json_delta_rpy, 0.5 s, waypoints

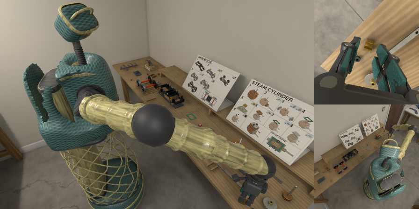R 717 -699 68, 0 -1 -100, 69 72 -1, 36. Base. Camera 267 -975 883, 16 79 -60, 97 -22 -4

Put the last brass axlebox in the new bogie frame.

{"arm": {"position": {"x": -0.7, "y": 2.0, "z": -1.2}, "rotation": {"roll": 0.3, "pitch": 0.0, "yaw": -0.6}}, "base": {"forward": 0.1, "left": 0.0, "turn_left": 0.0}}
